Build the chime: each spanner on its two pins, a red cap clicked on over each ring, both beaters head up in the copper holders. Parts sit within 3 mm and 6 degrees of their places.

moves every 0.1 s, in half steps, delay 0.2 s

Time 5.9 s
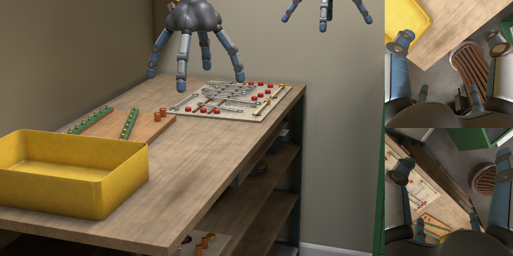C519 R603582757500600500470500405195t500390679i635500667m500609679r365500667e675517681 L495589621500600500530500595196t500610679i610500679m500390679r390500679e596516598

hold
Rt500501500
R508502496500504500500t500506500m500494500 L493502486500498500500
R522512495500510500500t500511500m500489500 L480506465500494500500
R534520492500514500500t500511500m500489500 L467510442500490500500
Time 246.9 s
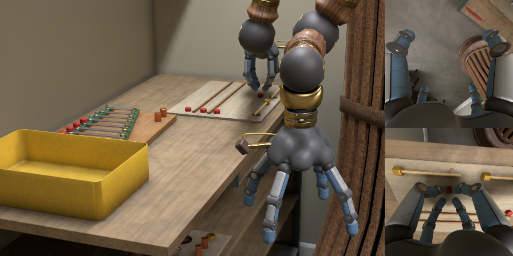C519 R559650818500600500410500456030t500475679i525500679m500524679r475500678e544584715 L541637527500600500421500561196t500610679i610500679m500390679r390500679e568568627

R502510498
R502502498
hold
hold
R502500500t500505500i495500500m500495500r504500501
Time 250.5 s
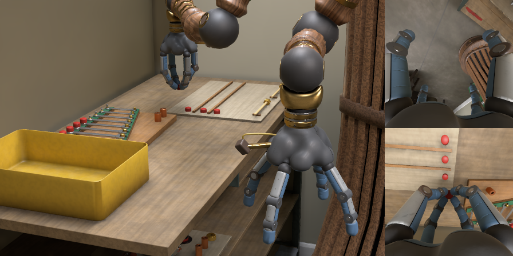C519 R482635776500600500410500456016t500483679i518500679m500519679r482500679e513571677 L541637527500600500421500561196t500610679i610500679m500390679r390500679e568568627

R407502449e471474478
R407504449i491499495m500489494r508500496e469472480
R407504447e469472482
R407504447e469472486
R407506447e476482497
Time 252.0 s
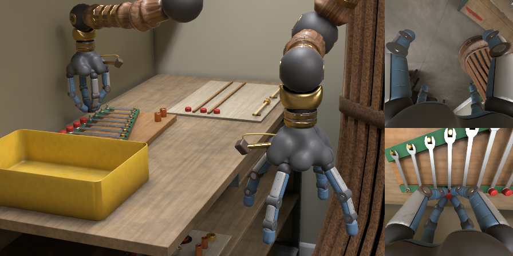C519 R413642739501600500410500456016t500483679i518500679m501518679r482500679e490552671 L541637527500600500421500561196t500610679i610500679m500390679r390500679e569568628

hold
R502498498
hold
hold
hold
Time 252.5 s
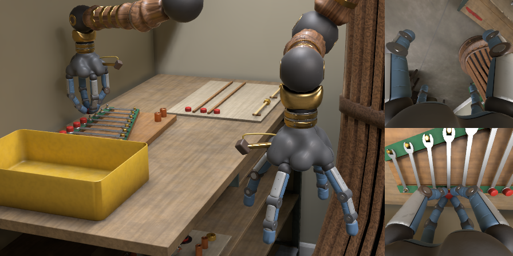C519 R413643739500600500410500456016t500483679i518500679m501518679r482500679e490552671 L541637527500600500421500561196t500610679i610500679m500390679r390500679e569568628

Rm499489494
hold
R502500500
R500508504
R500512504
R502510502r508499497
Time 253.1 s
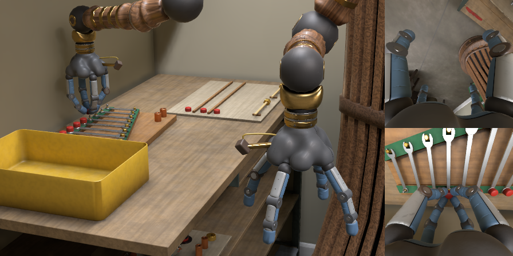C519 R413643739500600500410500456016t500483679i518500678m500518679r482500679e490552672 L541637527500600500421500561196t500610679i610500679m500390679r390500679e569568628

R504506498
hold
hold
hold
hold
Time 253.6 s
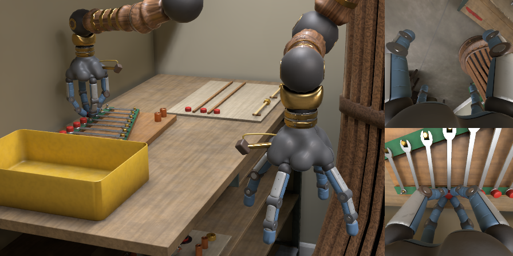C519 R412646739500600500410500456016t500483679i518500678m500518679r481500680e490553673 L541637527500600500421500561196t500610679i610500679m500390679r390500679e569568628

R504508500t500511494i486499493m500483491r515500492
R504520500t500516490i479499487m500476485r522500486
R502524500t500517490i478499487m500475485r523500486
R504530500r522500487
R504530500i477500487m500476486r523500486
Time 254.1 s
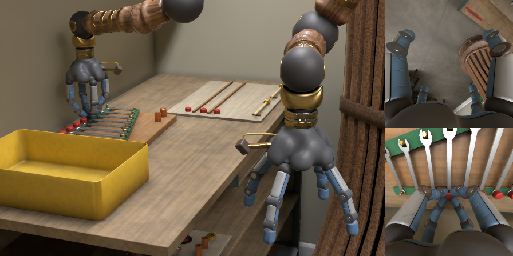C519 R412647739500600500410500456015t500483679i517500678m500518678r483500679e490553674 L542637527500600500421500561196t500610679i610500679m500390679r390500679e569568628

R504524500
R504510500
R504496500
R504494502
hold
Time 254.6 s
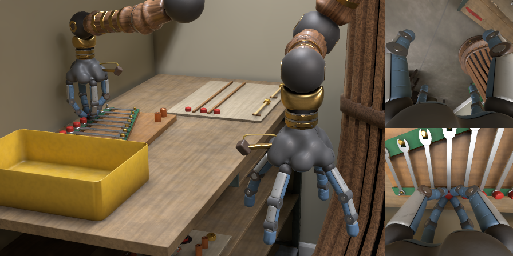C519 R412647739500600500410500456015t500483679i517500678m500518678r483500678e490553674 L541637527500600501421500561196t500610679i610500679m500390679r390500679e568568627

R504498500
hold
Rt500512493i483500490m500482490r517500490
Rt500504498i494500497m500493497r506500497
R504496500t500499500i501500500m500501500r499500500e494492500
Rt500499500i501500500r499500500
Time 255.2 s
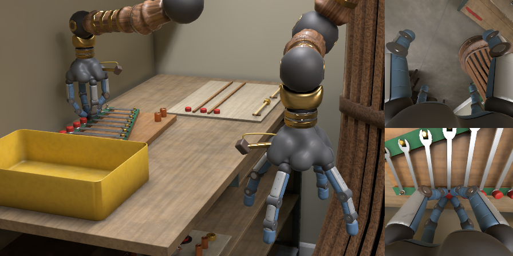C519 R412647739500600500410500456015t500483678i517500678m500518679r483500678e491554674 L541637527500600500421500561196t500610679i610500679m500390679r390500679e569568628

R504494500t500498499i501500499m500501499r499500499
R510476503t500498499i502500499m500501499r498500499
R522458509500498500500t500494500i505499500m500504499r495500500
R551462523500494500500
R578476536500492500500e531526488
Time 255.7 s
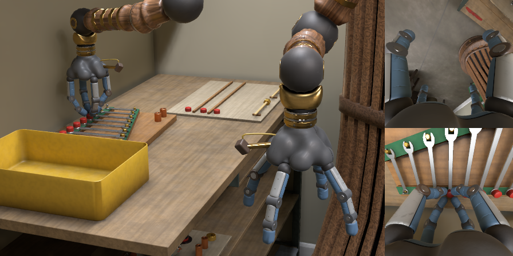C519 R414643740500600500410500456021t500480678i520501678m500521679r480500678e491553673 L541637528500600500421500561196t500610679i610500679m500390679r390500679e569568628

R594484545500492500500e534530492
R598484545500490500500r499500500e536532498
R598486547500490498500e538532504
R598490547500492498500e538532510
R598494547500492498500e539532514
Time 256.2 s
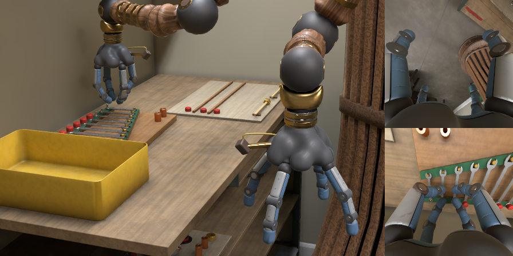C519 R436637751499600500414499448029t500476679i524500679m500525679r476500679e500560669 L541637527500600500421500561196t500610679i610500679m500390679r390500679e569568628

R598498545500492498500e539532518
R598504545500492498500e539532520
R598510545498492500500e541532524
R596516545498490500500e543530526
R594520545500490498500e545528526
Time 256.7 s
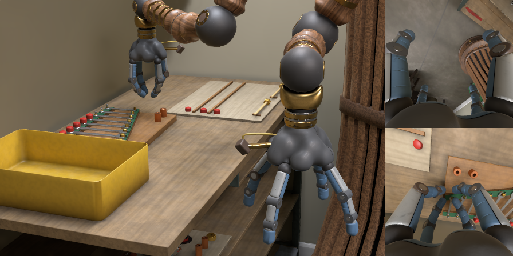C519 R462637764500600500419500442029t500476679i525500679m500525679r476500679e512569672 L541637527500600500421500561196t500610679i610500679m500390679r390500679e569568627

R590522543500492498500e543526524
R584524540500492500500e539524524
R568524532500494500500e533518520
R553524523500496500500e525512515
R531522514
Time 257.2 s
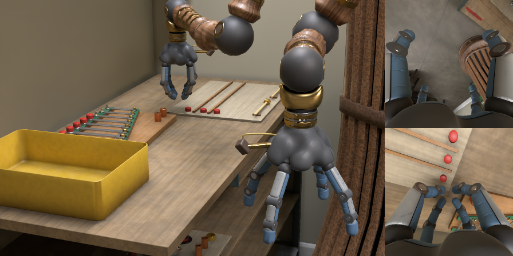C519 R486644776500600500424500435029t500476679i525500679m500525679r476500679e524577679 L541637527500600500421500561196t500610679i610500679m500390679r390500679e568568627

R516518507
R506510500
hold
hold
R504496500
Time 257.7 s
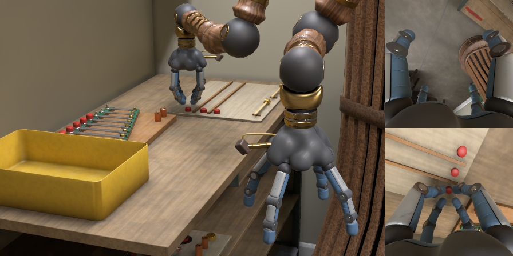C519 R492649779500600500425500434029t500476679i525500679m500525679r476500679e528579682 L541637527500600500421500561196t500610679i610500679m500390679r390500679e568568627

hold
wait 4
Ri504500500
hold
Ri504500500
Ri504500499
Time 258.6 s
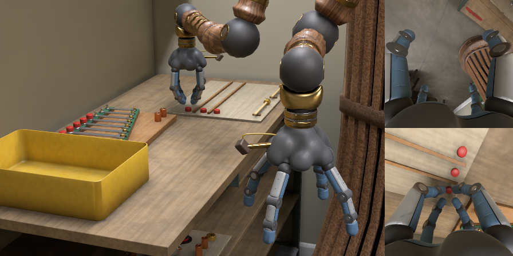C519 R492649779500600500425500434029t500476679i525500679m500525679r476500679e528579682 L541637527500600500421500561196t500610679i610500679m500390679r390500679e568568627

Ri504500499
Ri504500499
Ri504500499
Ri504500499
Ri505500500
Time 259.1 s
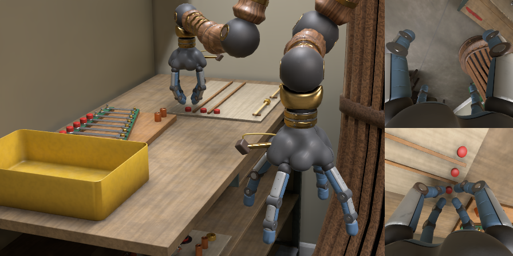C519 R492649779500600500425500434029t500476679i531500678m500525679r476500679e528579682 L541637527500600500421500561196t500610679i610500679m500390679r390500679e568568627

Ri506500500
Ri507500501
Ri507500501
R502502498i507500501
R502516500i506500501
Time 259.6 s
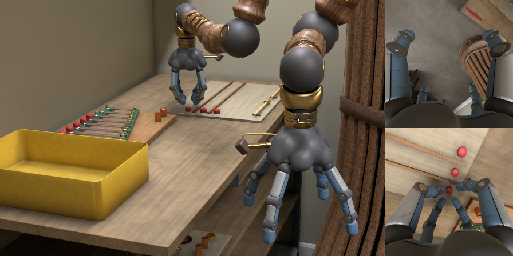C519 R492649779500600500425500434029t500476679i539500677m500525679r476500679e528579682 L541637527500600500421500561196t500610679i610500679m500390679r390500679e568568627

R500530500i506500501
R500530500i506500501
R502522498i506500500
R502510498i506500500
Ri505500500
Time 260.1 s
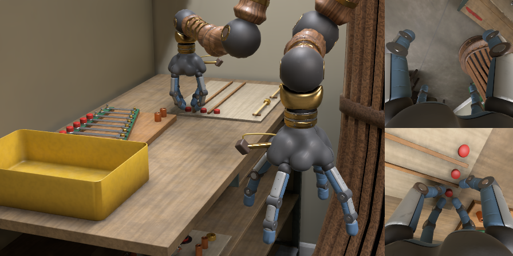C519 R491654779500600500425500434029t500476679i548500679m500525679r476500679e529580683 L541637527500600500421500561196t500610679i610500679m500390679r390500679e568568627

hold
hold
Rt500505500m500496500
Rt500507499
Rt500507499m500496500
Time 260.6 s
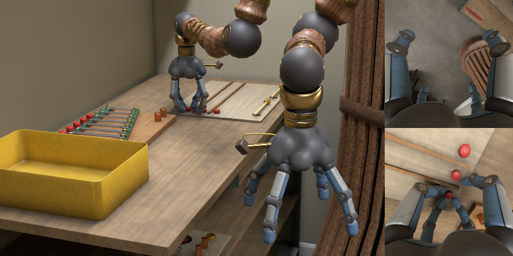C519 R491656779500600500425500434029t500476679i554500679m500525679r476500679e529580682 L541637527500600500421500561196t500610679i610500679m500390679r390500679e568568627

Rt500507499m500496500
Rt500507499m500496500
Rt500507499
Rt500507499
Rt500507499m499495499
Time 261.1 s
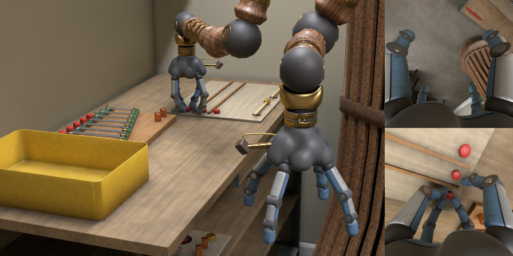C519 R491655779500600500425500434017t500484679i554500679m500521680r476500679e529580682 L541637527500600500421500561196t500610679i610500679m500390679r390500679e568568627

hold
Rt500510496
hold
hold
R500488500
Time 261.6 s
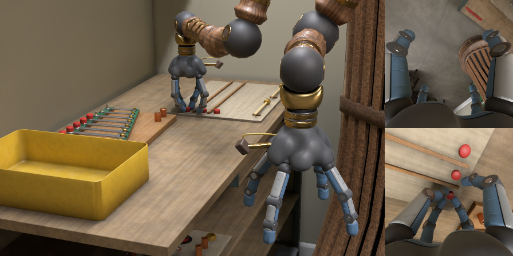C519 R492655779500600500425500434016t500487680i554500679m500523681r476500679e529580682 L541637527500600500421500561196t500610679i610500679m500390679r390500679e568568627

R498476502500502500500e488496497
R492478508500512500500t500506497m500491496
R485488515500524500500
R481496519500530498500m500489495
R481500519500528500500
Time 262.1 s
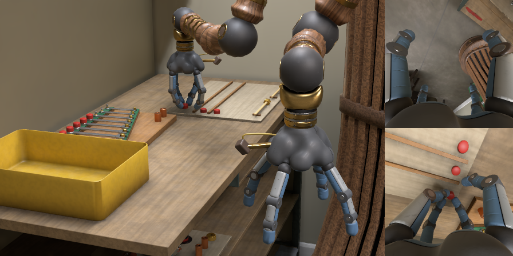C519 R490651781500600500421500439016t500490679i554500679m499525683r476500679e527579683 L541637527500600500421500561196t500610679i610500679m500390679r390500679e568568627

R487506513502520500500
R494512506502510500500
R500514502502504500500
R502514500e496498500
hold
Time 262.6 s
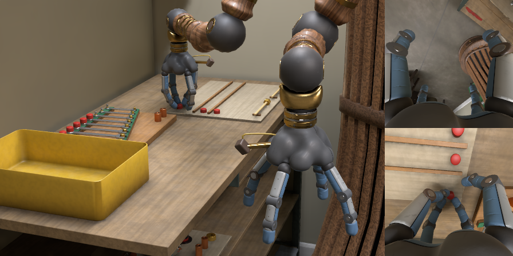C519 R485654784501600500411501455015t500490679i554500679m499525682r476500679e519576686 L541637527500600500421500561196t500610679i610500679m500390679r390500679e568568627

R502502498
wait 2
R502504498t500502499i495500500m501493497r505500500
hold
Ri495500500r505500500
Ri495500500r505500500
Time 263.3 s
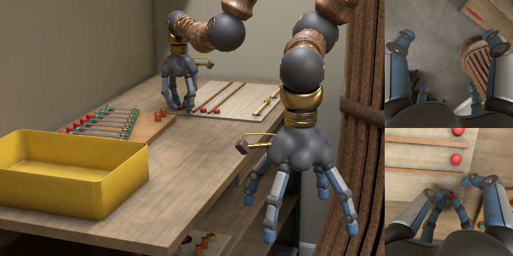C519 R485655784500600500411501455016t500488680i554500679m499523682r476500679e519576686 L541637527500600500421500561196t500610679i610500679m500390679r390500679e568568627

Ri495500500r505500500
Ri495500500r501500499
Ri495500500r500500499
Ri495500500
Ri495500500
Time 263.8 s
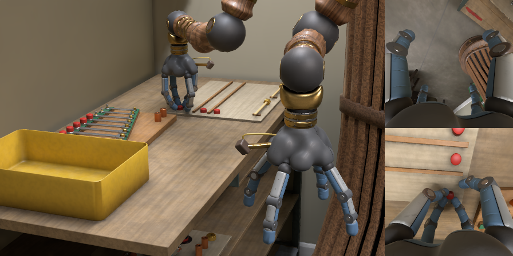C519 R485655784500600501410501455016t500487681i546500679m499523681r482500680e519576686 L541637527500600500421500561196t500610679i610500679m500390679r390500679e568568627

Ri495500500
Ri495500500
Ri495500500
Ri495500500
Ri495500500
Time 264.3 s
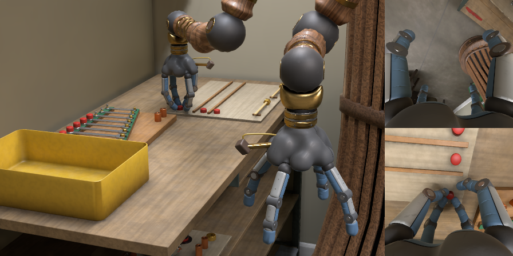C519 R485655784500600500410501455016t500487681i538500679m499523681r481500679e519576686 L541637527500600500421500561196t500610679i610500679m500390679r390500679e568568627

Ri495500500
Ri495500500
Ri495500500
Ri495500500
Ri495500500
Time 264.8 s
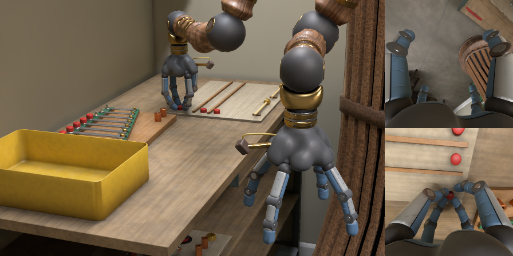C519 R485655784500600500410501455016t500487681i531500679m499523681r481500679e519576686 L541637527500600500421500561196t500610679i610500679m500390679r390500679e568568627

Ri495500500
Ri495500500
Ri495500500
Ri494500500
Ri494500500
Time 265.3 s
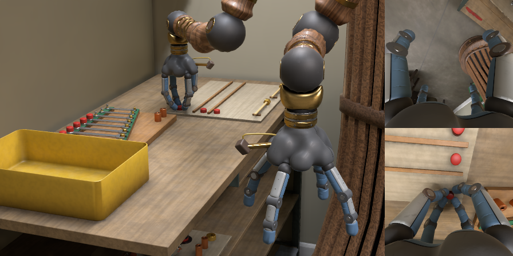C519 R485655784500600500410501455016t500487681i524500679m499523681r481500679e519576686 L541637527500600500421500561196t500610679i610500679m500390679r390500679e568568627

R502498500i494500500
Ri494500499
Rt500505498i497500499m501493497r502500500
Rt500507497i495500497m500489495r505500498
R502498498t500507496
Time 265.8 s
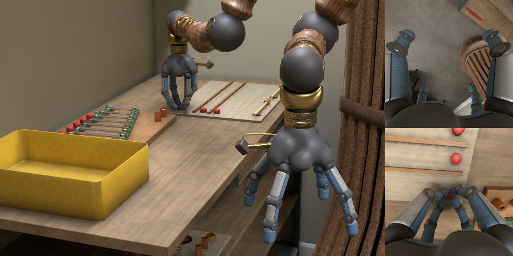C519 R485655785501600500410501455017t500487681i517500680m499523681r481500679e519576686 L541637527500600500421500561196t500610679i610500679m500390679r390500679e568568627

hold
Ri496501497
hold
Rm501490495r503500498
Rt500503499i498500499m500495498r502500499
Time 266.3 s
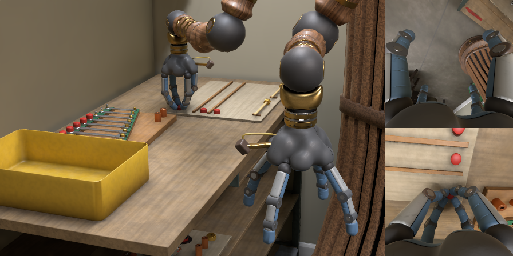C519 R485655785501600500411501455015t500488680i517500679m499523681r482500679e519576686 L541637527500600500421500561196t500610679i610500679m500390679r390500679e568568627

Rt500499500i500500501m500501500r499500500
Rt500499500i501500501
Rt500498500i502500500m500502500r498500500
Rt500498500i503500500m500502500r498500500
Rt500497500i504500500m500503500r496500500
Rt500489499i509500500m500506499r491500500
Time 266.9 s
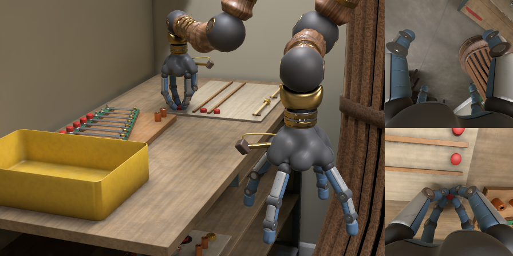C519 R485655784501600500411501455019t500486680i518500679m499525682r481500679e519576686 L541637527500600500421500561196t500610679i610500679m500390679r390500679e568568627

Ri506500500m501503498r493500500
Rt500493499i503500500m501499498r497500500
Rm501496499r501500500
R504490500
R504478498
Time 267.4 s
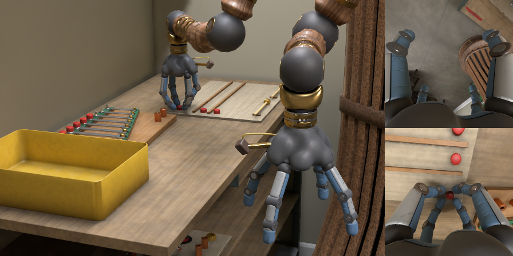C519 R485655784501600500411501455034t500475679i525500679m500529680r473500679e519576686 L541637527500600500421500561196t500610679i610500679m500390679r390500679e568568627

R504472498498500502500
R504474498
R504482500
hold
hold
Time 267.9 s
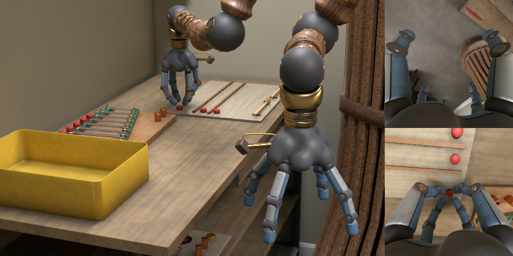C519 R486650784500600500411500455031t500475679i525500679m500525679r475500679e518576686 L541637527500600500421500561196t500610679i610500679m500390679r390500679e568568627

hold
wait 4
R498512498
R492526496502500500500
R494526496e498498498
R500520498
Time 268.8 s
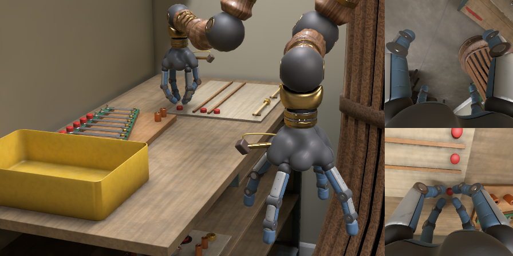C519 R485650784500600499411500455031t500475679i525500679m500525679r475500679e518576686 L541637527500600500421500561196t500610679i610500679m500390679r390500679e568568627

hold
hold
hold
R502502498t500506500i495500500m500494500r504500501
R502504500
